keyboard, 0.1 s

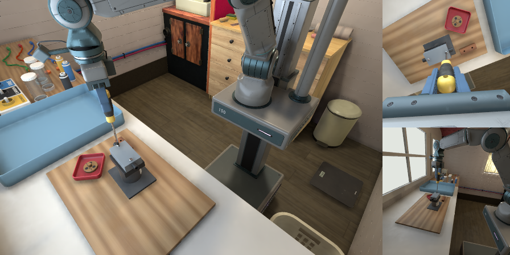R -224 325 453, 0 100 -1, -43 1 90, 29. Camera 616, 0 67 74, 100 0 0

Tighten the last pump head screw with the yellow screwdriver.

> r3 x9
